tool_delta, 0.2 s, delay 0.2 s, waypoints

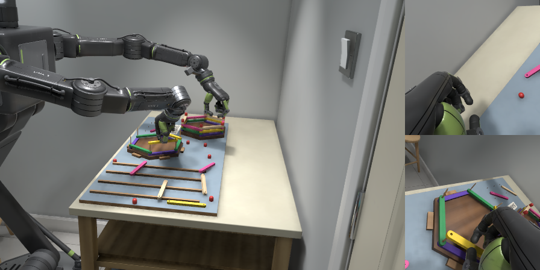R -124 487 1264, -4 100 2, -39 -4 92, 2, tips 17 34 106, 18 57 108, 7 45 63, -10 43 56, -22 42 50. L 70 418 1374, -5 99 -10, -88 0 47, 8, tips 17 -30 107, 18 -64 108, 6 -44 74, -10 -40 66, -21 -39 60. Base. Camera 557, 2 34 94, 100 -5 0

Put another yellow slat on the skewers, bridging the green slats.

R499499523499500500498t500504498i501496498r500500500l501499501 L500500500500500500499t500500500i500500500m501500500r500500500l499500499 B500500500
